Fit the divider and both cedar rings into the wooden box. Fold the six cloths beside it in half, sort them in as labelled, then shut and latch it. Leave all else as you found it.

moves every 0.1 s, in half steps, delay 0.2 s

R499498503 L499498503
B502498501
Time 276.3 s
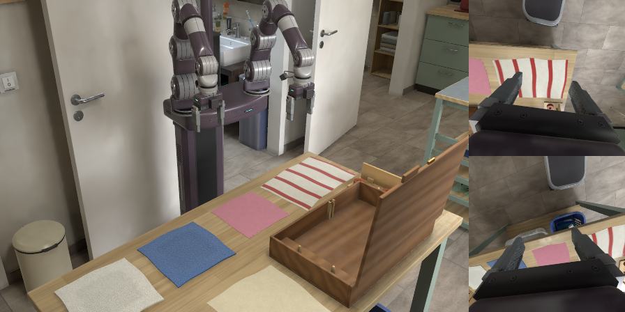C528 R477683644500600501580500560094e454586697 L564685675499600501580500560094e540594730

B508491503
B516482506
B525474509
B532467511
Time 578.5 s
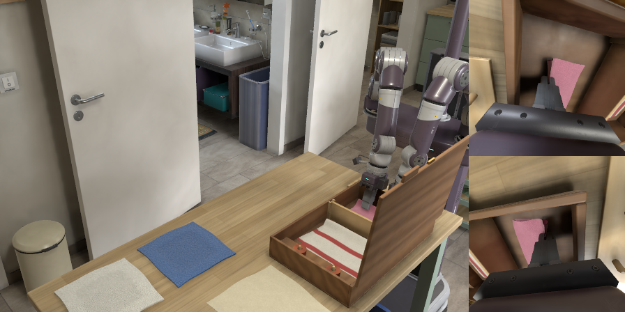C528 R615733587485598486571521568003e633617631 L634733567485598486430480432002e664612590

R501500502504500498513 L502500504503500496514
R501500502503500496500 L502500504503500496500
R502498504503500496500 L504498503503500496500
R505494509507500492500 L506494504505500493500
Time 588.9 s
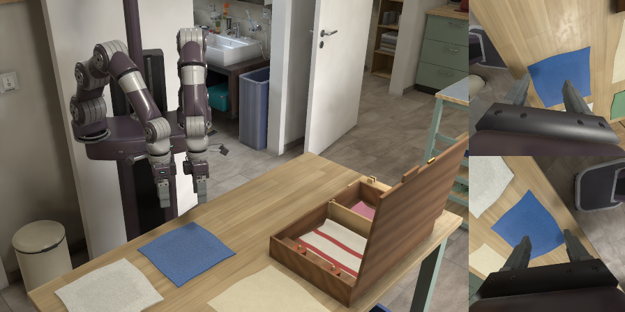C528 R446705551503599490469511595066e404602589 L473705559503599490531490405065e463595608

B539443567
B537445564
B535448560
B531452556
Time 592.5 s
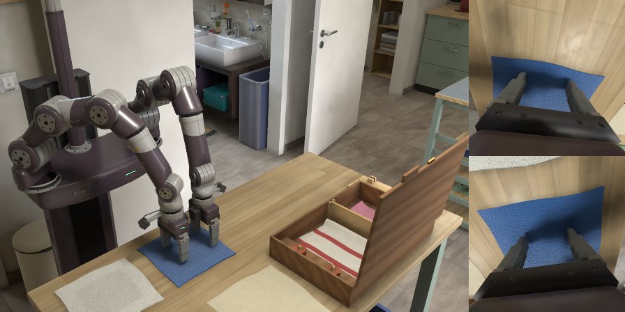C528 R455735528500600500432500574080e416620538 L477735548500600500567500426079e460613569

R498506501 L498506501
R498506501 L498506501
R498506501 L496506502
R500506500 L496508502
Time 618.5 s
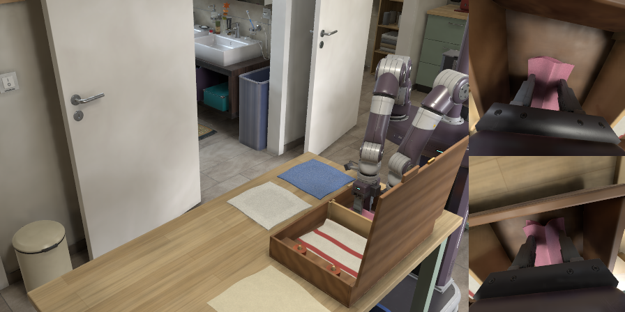C528 R611736584500600500573500568046e629622622 L629735564500600500427500432046e663620582

R501502502500500500492 L503504501500500500492
hold
R501504502500500500492 L501502502500500500492
hold
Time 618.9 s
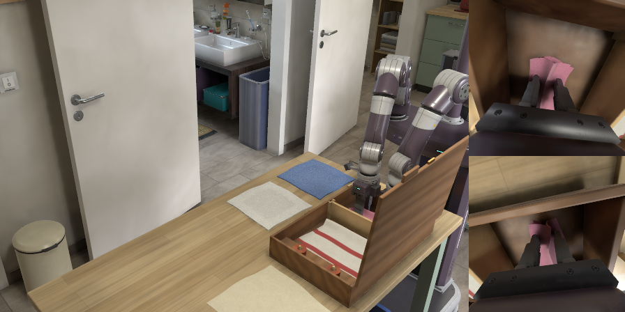C528 R611736584500600500573500568030e629622622 L629735564500600500427500432030e663620582

R502504504500500500492 L503504501500500500490
L503504501500500500490
R502504504500500500492 L503504501500500500495
hold
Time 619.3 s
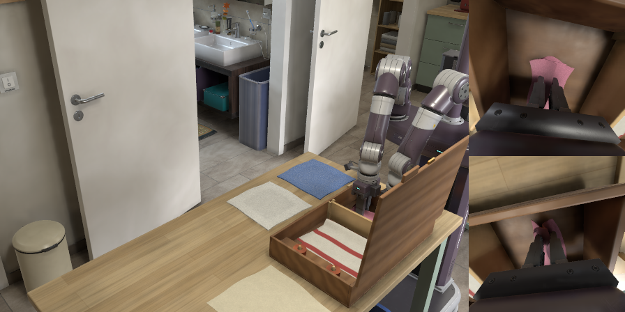C528 R611736584500600499573501568016e629622622 L629735564500600500427499432014e663619582

L503502501500500500495
L503504501500500500495
L500504500
hold
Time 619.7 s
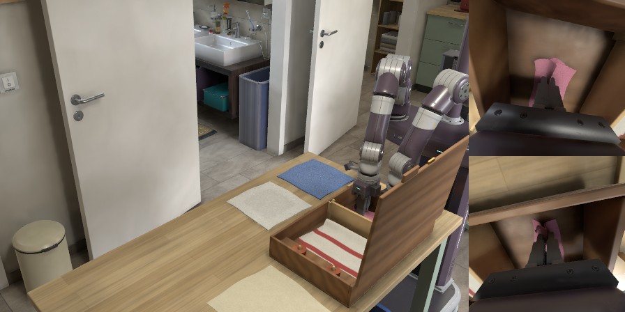C528 R611736583499600499573501568008e629622622 L629735564499600500427499432003e663619582

hold
hold
hold
L502502499
R502506504
hold
R502504504 L501504502
hold
hold
hold
L501502502
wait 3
L501504502
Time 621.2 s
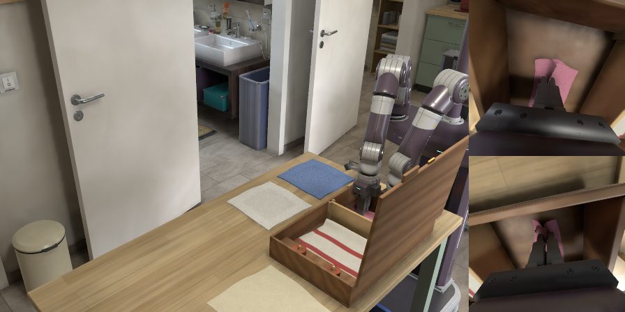C528 R611736584499600499573501568008e629622622 L629735564500600499427499432003e663619582

hold
hold
hold
R502506504
hold
hold
R502504504
hold
L501502502
hold
hold
L503504501
hold
hold
hold
R502506504
hold
R502504504
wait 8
R502506504
hold
R502504504
hold
hold
hold
hold
hold
hold
R502500504502500499500 L501498502
R502494504 L501492502501502497500
R501488502 L501486502
R501484502502502499495 L501482502
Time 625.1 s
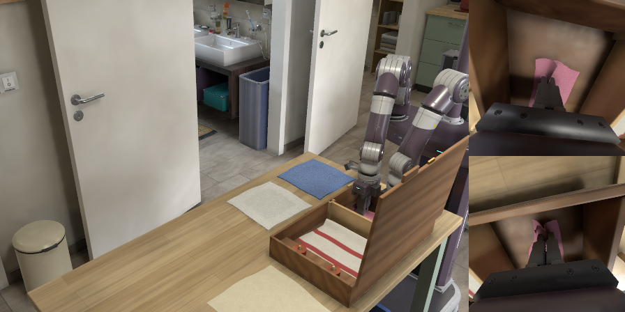C528 R611736584500600500573500569007e629622622 L629735564500600500427500432003e663619582

R501480502 L501480502
R500478500 L500478500
R499472498498500501500 L499474498499500503500
R498468496496498502500 L499468498497498504500
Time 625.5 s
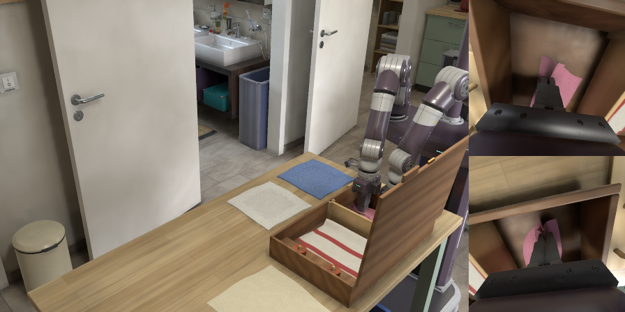C528 R611732584500600501573499568004e629620623 L629731564500600500426500432003e664617583

R496462497496498504500 L496462497496498504500
R496458496496500506500 L496458497496500504500
R495458494496500504500 L494458496496500504500
R492460493496500504500 L493460495496498504500
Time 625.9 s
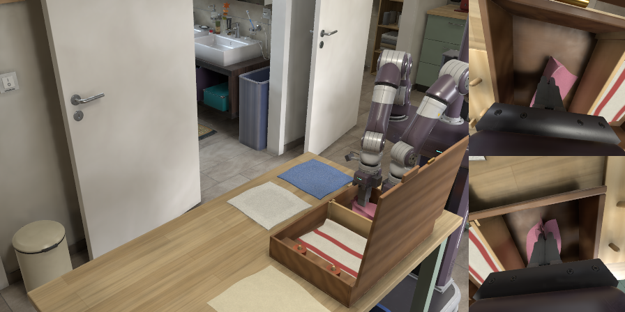C528 R610724583497600498573503568004e631614626 L628723563497600497427496432003e668611585

R489462492494500505500 L490462489496498504500
R487464488495498507500 L488462486494500505500
R487464487495498507500 L487464487494500505500
R486466485493500508500 L487466487492500506500
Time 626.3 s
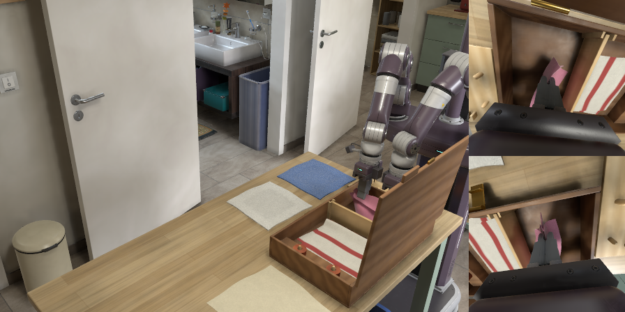C528 R607717580494600494572509569004e632610629 L626715560494600494428491431003e671607587

R485466483493500508500 L484466486493500508500
R486468485493500508500 L487468487495500507500
R492480493496500504500 L491480491496498504500
R497492499
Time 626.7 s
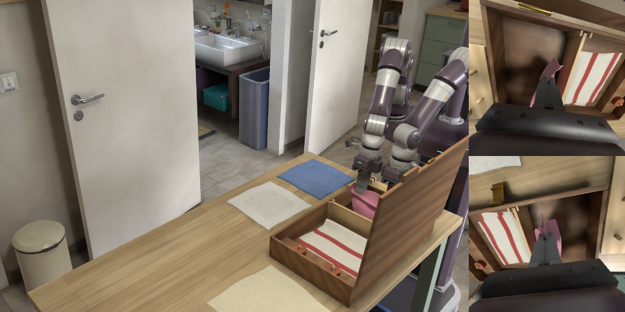C528 R604710577488599489571516568004e633607631 L623709557489599489428484432003e673603588

L501498502
hold
hold
hold
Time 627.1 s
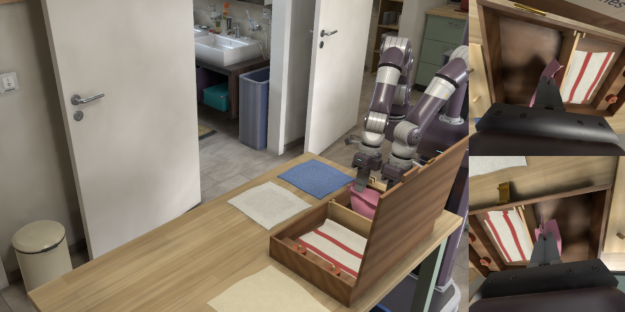C528 R604709576488599489571516568004e633607631 L622708557488599488429483432003e674603588

hold
hold
hold
hold
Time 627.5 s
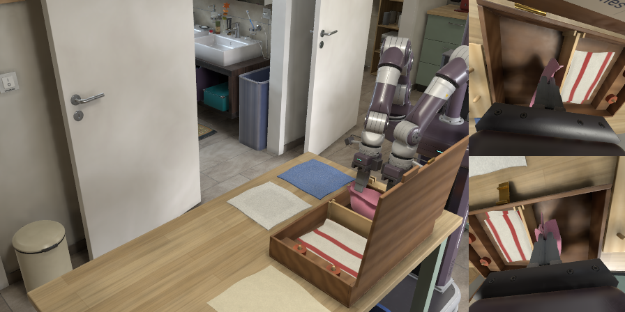C528 R604709576488599489571517568004e633607631 L622708557488599488429483432003e674603588

hold
hold
hold
hold
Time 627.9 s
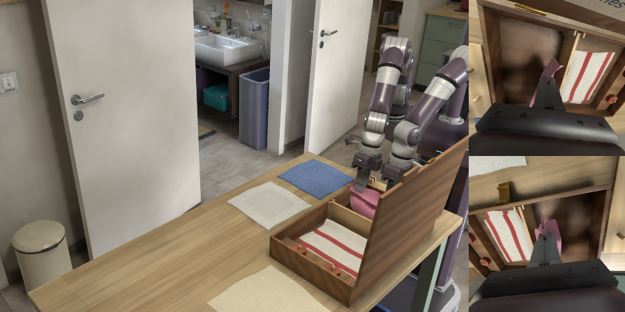C528 R604709576488599489571516568004e633607631 L622708557488599488429483432003e674603588

R496480497496500504500 L496480497497500504500
R492462493493500508500 L492462493493500508500
R492452493491500509500 L491454491491500509500
R491454491491500509500 L491454491491502509500
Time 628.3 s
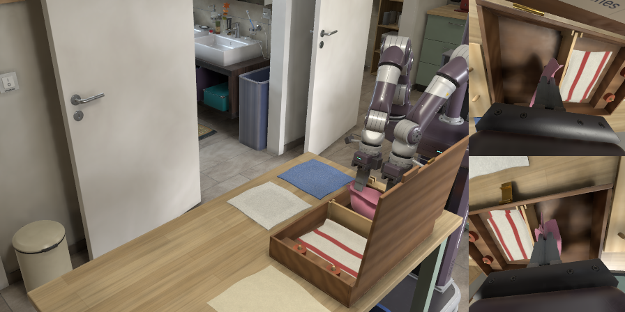C528 R603705575485598486571520568004e634605633 L621704556486598486430480432003e675601589

R487458488491500509500 L487456488491500509500
R484462486491500509500 L484460486491500509500
R479468481491500509500 L479468481491500509500
R474472475491500509500 L475474477491500509500
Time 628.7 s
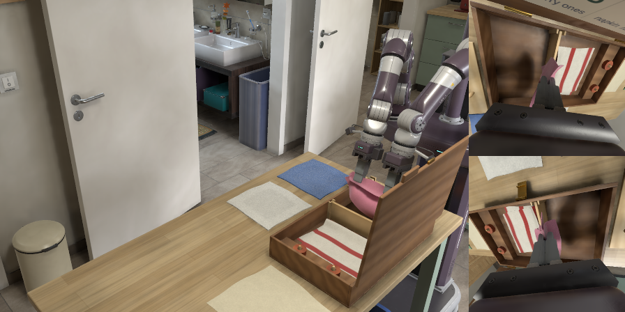C528 R600697573479596480569529566004e636601636 L619696553479596480431471434002e679598591

R470478472492500511500 L470478472491500509500
R469480469492500511500 L469480469491500509500
R469482469491500509500 L469482469491500509500
R467482470489500510500 L469484469491500509500
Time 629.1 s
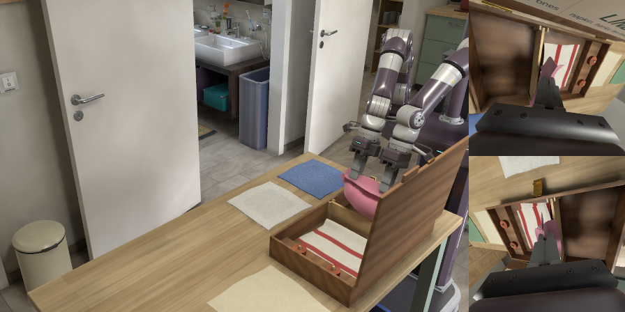C528 R594692567473593475567537565004e635602635 L612691547473593474433463436002e678598590

R467484470489500510500 L467484470491500509500
R467486470491500509500 L466486468491500509500
R466492468491500509500 L468492467491500509500
R465496466493500508500 L468496467491500509500
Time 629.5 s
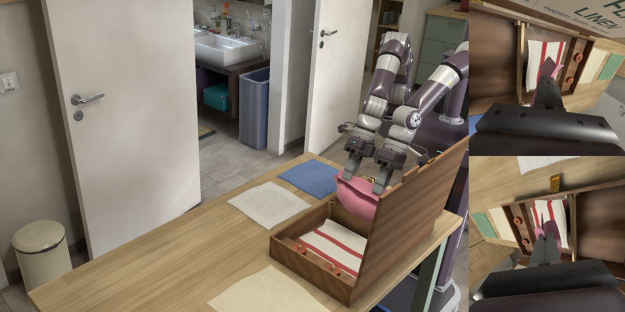C528 R586689560468589469564545562004e633604633 L605688540468589469435455438002e676601588

R465498466493500508500 L466498468493500508500
R466500468493500508500 L465500466493500508500
R466502468491500509500 L465502466493500508500
R466502468491500509500 L466502468493500508500
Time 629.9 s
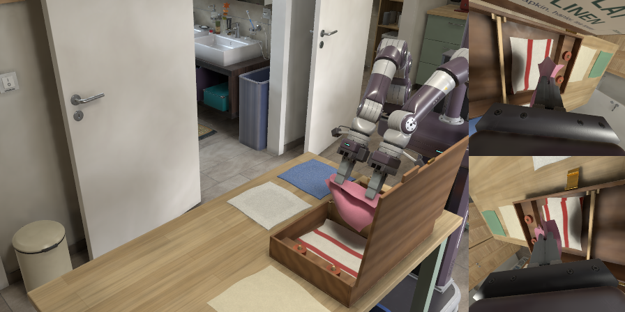C528 R579689552463586465562551560004e630609629 L597688533463586464438449441002e672606585

R469502469493500508500 L469502471492500506500
R473504473492500506500 L473506473492500506500
R479510481 L479510481
R485516488 L487514487497500504500
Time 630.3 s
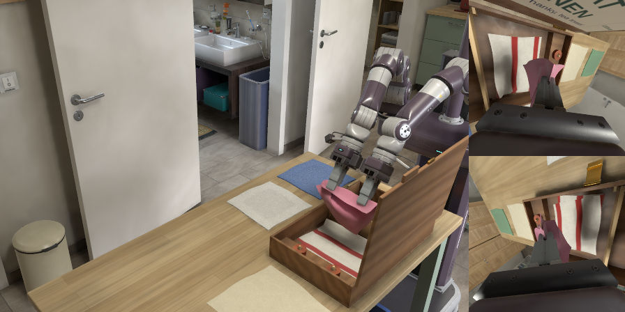C528 R572691546459582460559557557004e626615625 L590690526459582460440443443003e668612582

R491518491 L492518493
R496520496 L496520496
R496520497 L496522497
R496520497 L498520496
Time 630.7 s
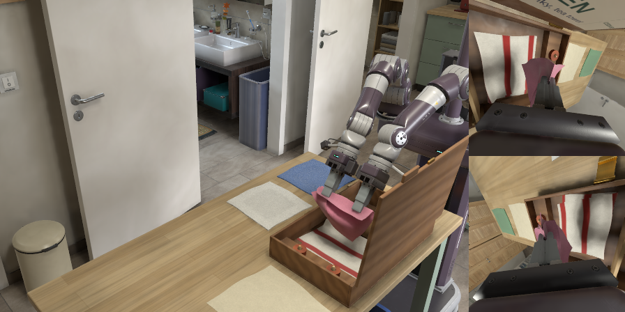C528 R569695543459582460559558557004e625620623 L588694524458581460441442444002e666616580

R497512499 L499512498
hold
hold
hold
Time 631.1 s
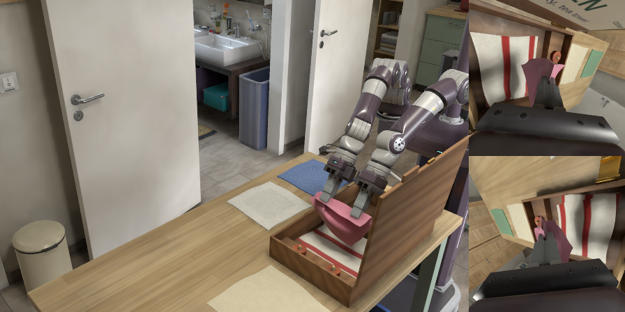C528 R568698542459582460559558557004e624622622 L587697523458581460441442444002e665618579

hold
L501498502
hold
hold
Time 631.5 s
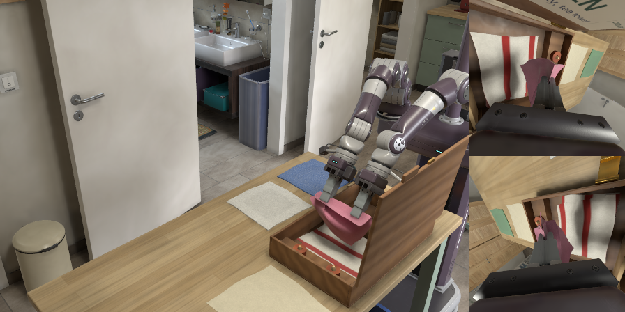C528 R568698543459582460559558557004e624622622 L587697523458581459441442444002e665618579

hold
hold
hold
hold
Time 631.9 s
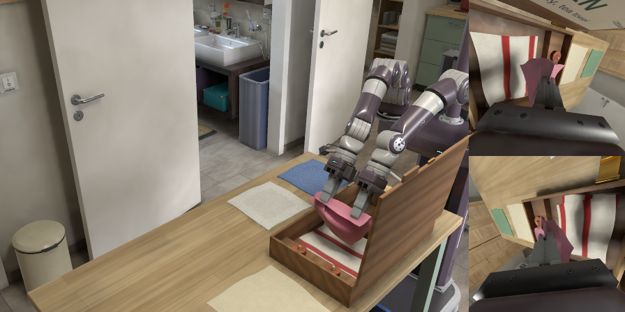C528 R568698543459582460559558557004e624622622 L587697523458581459441442444002e664618579

hold
hold
R500500500 L500500500
R492508493497500504500 L492508493499500503500
R483516484496500506500 L483516484496500504500
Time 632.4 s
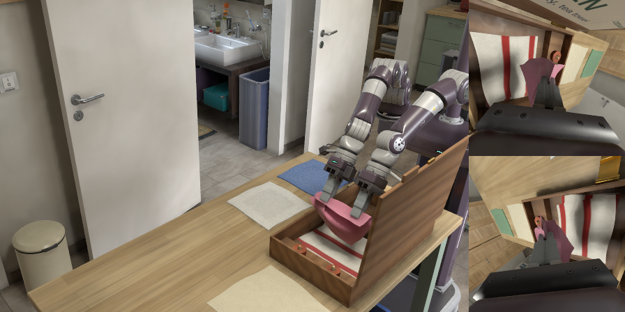C528 R568698542459582460559558557004e624622622 L587697523458581459441442444002e664619579

R479522481495500507500 L481522480494500505500
R483524484494500505500 L483526484496500504500
R491526491 L492526493497500504500
R500526500 L500526500
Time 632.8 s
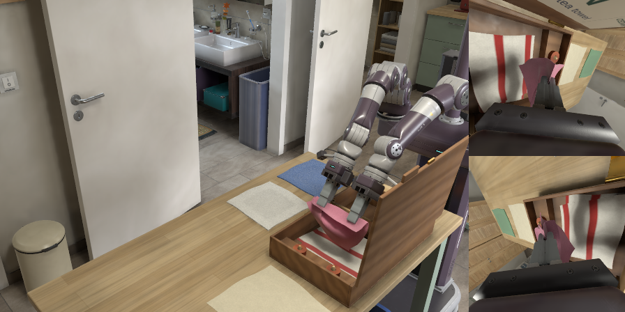C528 R565702539456579458557561555004e622628619 L584701519456579458443439445002e662625577

R510528511500500500500 L510526511500500500500
R517526516504500498500 L518528518501500497500
R522526520504500496500 L522526522504500496500
R525524523505500493500 L523524524506500495500
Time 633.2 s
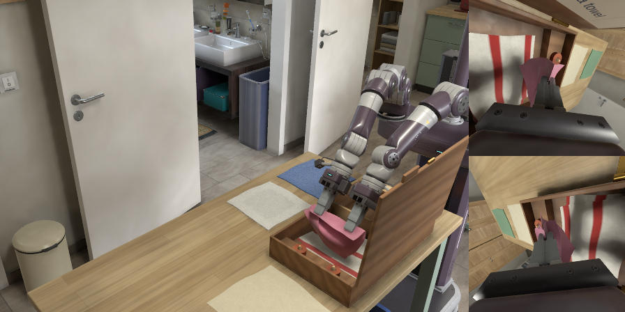C528 R565708539456579457557562555004e622631619 L584707520456579457443438446002e661627577

R526524525505500493500 L525522523505500493500
R526522525508500494500 L526524525507500492500
R524524526508500494500 L526524525507500492500
R527528527509500491500 L527526527507500492500
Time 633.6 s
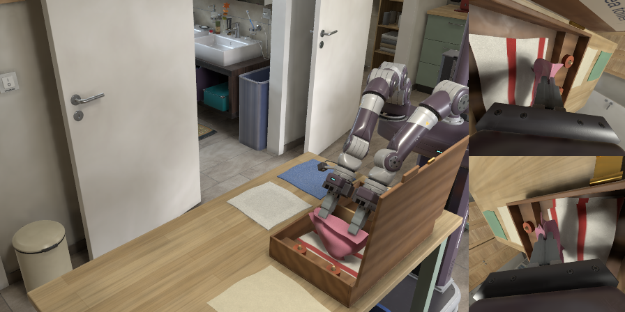C528 R570713544459582460559557557004e623629619 L588713524459582460440443443002e661626577

R527528527509500491500 L527528527509500491500
R527526527509500491500 L527528527509500491500
R526526525507502492500 L526526525509500491500
R526526525507500492500 L526526525509500491500
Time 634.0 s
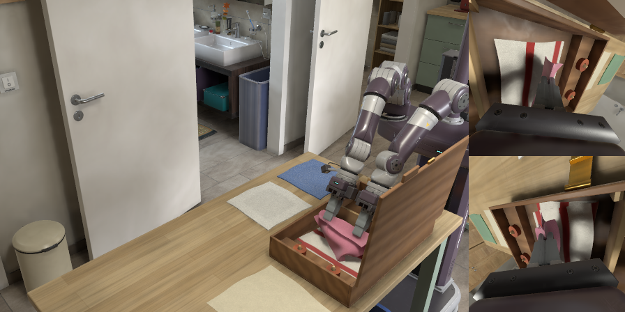C528 R575720549464587466562550561004e623629620 L594719529464587465437450440002e661625578

R525524523509500491500 L525526523509500491500
R522524522509500491500 L522524522507500492500
R519524520509500491500 L521524519509500491500
R517524516511500490500 L517524516511500490500
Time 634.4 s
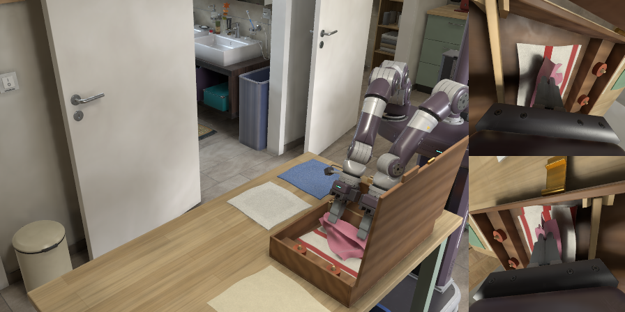C528 R580725554470591471565542563004e624629619 L599724534470591471434458437002e661626578

R510520511509500491500 L509520509509500491500
R504518504507500492500 L504518504507500492500
R499514498504500494500 L500514500
R496512496503500496500 L496510496
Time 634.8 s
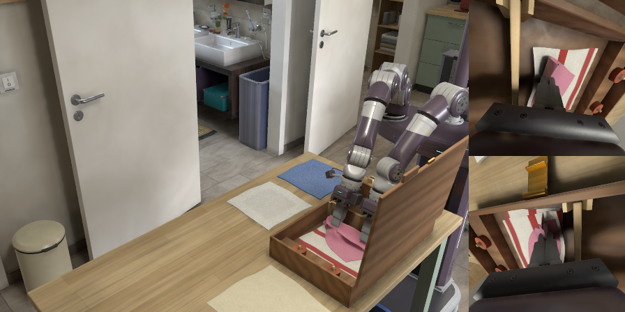C528 R583730556475594477568534565004e623633618 L601729536476594477432467435002e660630577

R494510496 L495510494501500497500
R494508496 L496512496503500496500
R496504497
hold
